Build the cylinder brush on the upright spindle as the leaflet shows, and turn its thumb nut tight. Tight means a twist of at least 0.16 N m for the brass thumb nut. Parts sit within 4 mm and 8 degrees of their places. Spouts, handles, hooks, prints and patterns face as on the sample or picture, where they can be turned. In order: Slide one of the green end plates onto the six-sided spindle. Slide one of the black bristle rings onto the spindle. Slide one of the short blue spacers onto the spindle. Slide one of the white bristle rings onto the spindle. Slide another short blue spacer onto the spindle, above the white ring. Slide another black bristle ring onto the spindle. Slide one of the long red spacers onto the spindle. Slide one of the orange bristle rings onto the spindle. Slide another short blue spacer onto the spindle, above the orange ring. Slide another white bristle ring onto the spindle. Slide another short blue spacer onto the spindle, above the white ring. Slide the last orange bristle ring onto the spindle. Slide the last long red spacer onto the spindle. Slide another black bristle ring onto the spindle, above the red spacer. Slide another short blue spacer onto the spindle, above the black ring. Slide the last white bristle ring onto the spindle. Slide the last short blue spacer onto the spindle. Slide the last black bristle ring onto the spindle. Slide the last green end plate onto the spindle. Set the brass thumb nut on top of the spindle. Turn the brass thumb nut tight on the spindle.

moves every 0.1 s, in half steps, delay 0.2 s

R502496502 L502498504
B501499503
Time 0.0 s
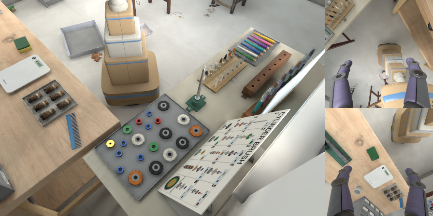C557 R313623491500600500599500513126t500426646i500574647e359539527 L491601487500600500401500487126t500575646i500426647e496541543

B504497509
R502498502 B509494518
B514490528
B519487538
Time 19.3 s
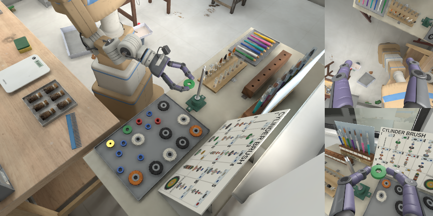C557 R522639376586538466464500407035t500473646i500525646e427648433 L545581510500600500463500407126t500575646i500426647e497520542

R549486558500488498500
R540498548500492500500
R521502529
hold
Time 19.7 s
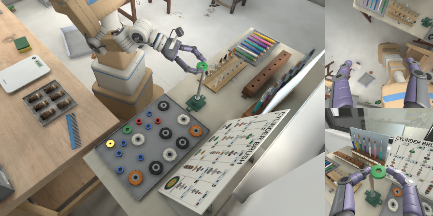C557 R533634388589537474472500404035t500473646i500525646e432647434 L545581510500600500463500407126t500575646i500426647e497520542

hold
hold
R498498500
hold
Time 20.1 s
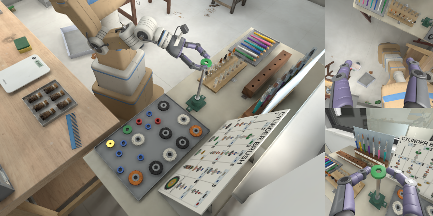C557 R535635391589538475473500404035t500473646i500525646e432647434 L545581510500600500463500407126t500575646i500426647e497520542

R498500500498496498500
R496506498498490498500e501500486
R494516498500490500500
R496522498e489504479
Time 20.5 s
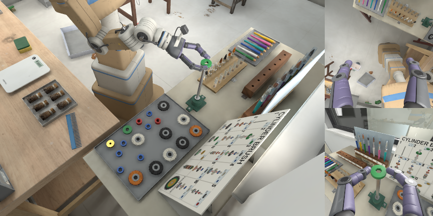C557 R535636391590537477476499403035t500473646i500525646e432647434 L545581510500600500463500407126t500575646i500426647e497520542

R498524502e485506485
R498524502
R498528502
R498536502
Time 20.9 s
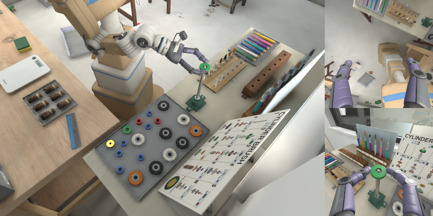C557 R535641390590537480478500402035t500473646i500525646e429648431 L545581510500600500463500407126t500575646i500426647e497520542

R498550500
R498568500t500507498i500491498
R496582500t500504499i500494499
R496588502
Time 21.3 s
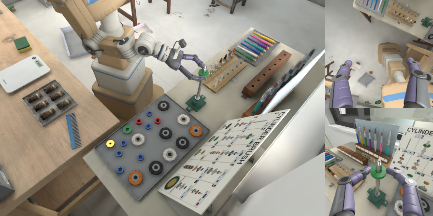C557 R535652390591537480478500402035t500473646i500525646e425649433 L545581510500600500463500407126t500575646i500426647e497520542

R498586502
R498586502
R498584500t500506499i500492498
R498582500t500505499
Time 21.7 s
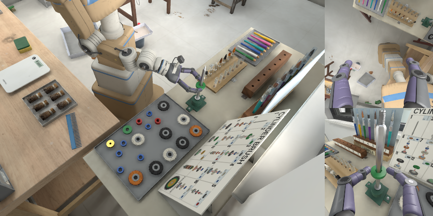C557 R535670390591537480478500402036t500473646i500525647e422650433 L545581510500600500463500407126t500575646i500426647e497520542

R498566502t500506499i500491498
R498544502t500505499i500493499
R498522500t500502499i500497499
R498508500t500500499i500500499
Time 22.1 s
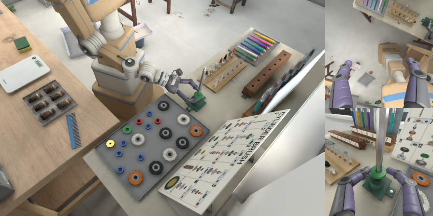C557 R535685391591537480478500402036t500473646i500525647e422650432 L545581510500600500463500407126t500575646i500426647e497520542

Rt500498500i500502500
Rt500496500i500504500
Rt500495500i500506500
Rt500497500i500505500
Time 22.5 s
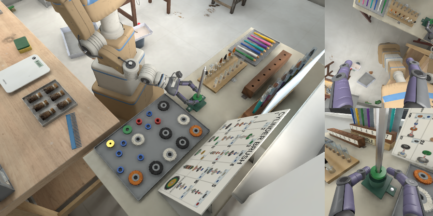C557 R535686390591537480478500402040t500470646i500527647e422650432 L545581510500600500463500407126t500575646i500426647e497520542

Ri500503500
hold
hold
hold
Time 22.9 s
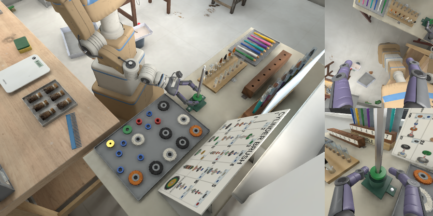C557 R535686390591537480478500402047t500467646i500532647e422650432 L545581510500600500463500407126t500575646i500426647e497520542

hold
hold
R498498502
hold
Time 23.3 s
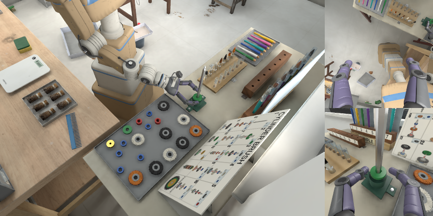C557 R535686390591537480478500402047t500467646i500532647e422650432 L545581510500600500463500407126t500575646i500426647e497520542

hold
hold
hold
hold
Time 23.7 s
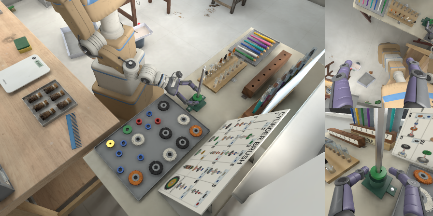C557 R535686390591537480478500402047t500467646i500532647e422650432 L545581510500600500463500407126t500575646i500426647e497520542

hold
hold
hold
hold
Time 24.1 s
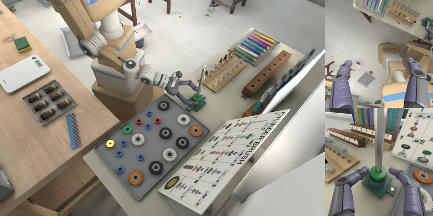C557 R535686390591537480478500402047t500467646i500532647e422650432 L545581510500600500463500407126t500575646i500426647e497520542

R478492505t500495500i500506500
R456486506
R438482497500508500500
R435482479500516502500t500498500
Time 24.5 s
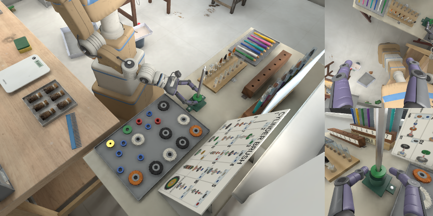C557 R531685391590538480478500402055t500464646i500535647e418650433 L545581510500600500463500407126t500575646i500426647e497520542

R454486454502526504500
R477492433502532504500
R492496424502536504500
R492500420504538506500
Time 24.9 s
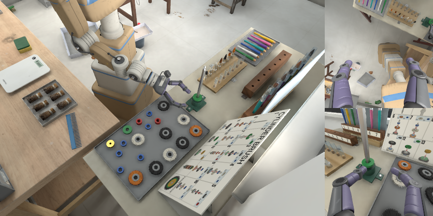C557 R521683382585540466463500407058t500462646i500537647e414651438 L545581510500600500463500407126t500575646i500426647e497520542

R492504420504538506500
R492506422504538506500
R492512420504538506500
R494514422504538506500
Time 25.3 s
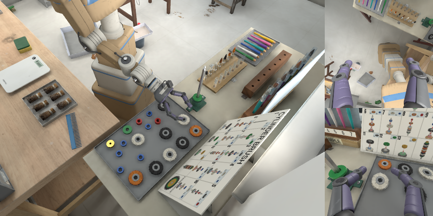C557 R520685365572544446440501420058t500462646i500537647e424649437 L545581510500600500463500407126t500575646i500426647e497520542

R494516422504538504500
R493516426504536504500
R493514436504530504500
R494510456504522504500
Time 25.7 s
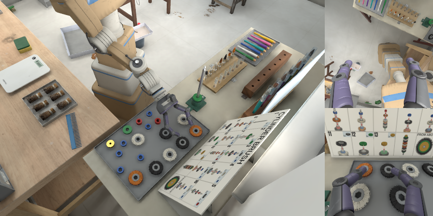C557 R518689348554548431421501438058t500462646i500537647e437645431 L545581510500600500463500407126t500575646i500426647e497520542

R495504476502512502500
hold
hold
hold
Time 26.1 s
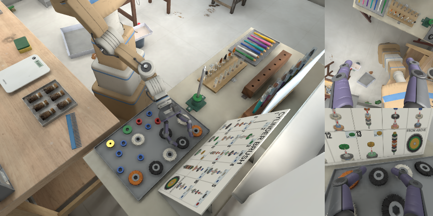C557 R517691341546550427415500447058t500462646i500537647e442642427 L545581510500600500463500407126t500575646i500426647e497520542

R500512502
R500526502
R498526502
R498520502
R498510502
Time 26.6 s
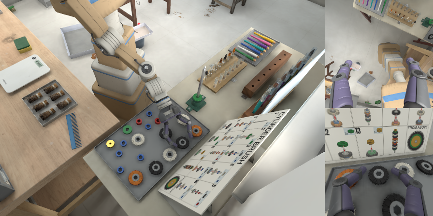C557 R518694341546550427415500447058t500462646i500537647e443641426 L545581510500600500463500407126t500575646i500426647e497520542

hold
hold
Rt500505500i500495500
hold
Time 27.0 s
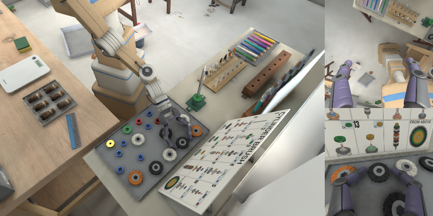C557 R518697341546550427415500447058t500462646i500537646e443641425 L545581510500600500463500407126t500575646i500426647e497520542

Rt500505500
Rt500502500i500499500
Rt500504499i500495499
Rt500507498i500489498
Rt500509498i500485497
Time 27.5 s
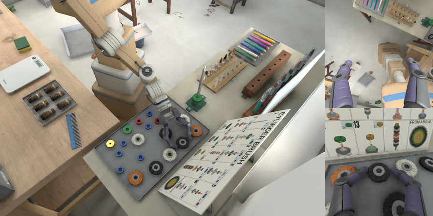C557 R518697341546550427415500447053t500465646i500535647e443641425 L545581510500600500463500407126t500575646i500426647e497520542

hold
Rt500508499i500485498
R498498502
Ri500485497
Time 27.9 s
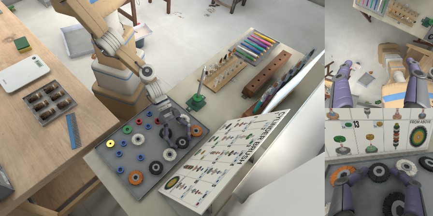C557 R517697341546550427415500447050t500467646i500534647e443641425 L545581510500600500463500407126t500575646i500426647e497520542

Rt500509498i500486497
hold
Re497500486
Re489504475
Re483504469
Re485504469
Re485502467
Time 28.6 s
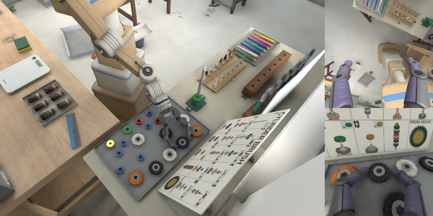C557 R518697341546550427415500447050t500467646i500534647e441642422 L545581510500600500463500407126t500575646i500426647e497520542

Re487500467
R498496502e489498471
R498490502e493500484
R498478502
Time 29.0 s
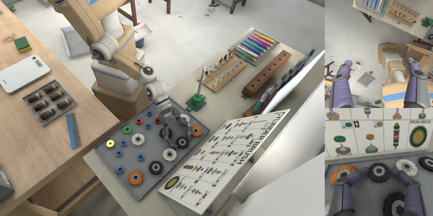C557 R517697341546550427415500447050t500467646i500534646e437643416 L545581510500600500463500407126t500575646i500426647e497520542

R500456502
R500438508500496500500
R505420524500486500500
R510410539500478500500
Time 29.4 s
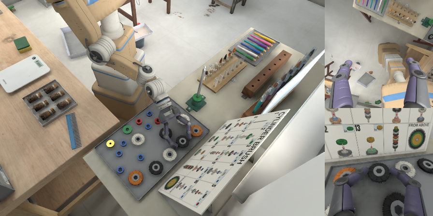C557 R517691341546550427416500446050t500467646i500534646e433644416 L545581510500600500463500407126t500575646i500426647e497520542

R514406549498474500500e462510492
R516402553498470498500
R517404555500470498500
R518404553500470500500
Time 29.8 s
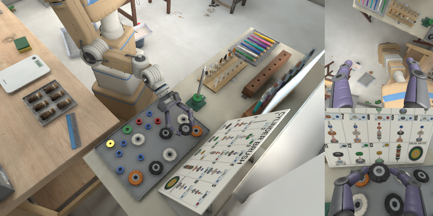C557 R520673350557550435425500434050t500467646i500534646e425647415 L545581510500600500463500407126t500575646i500426647e497520542

R518404553500470500500
R518404553500470500500
R519402555500470498500e526494507
R519408557500470498500e543494526
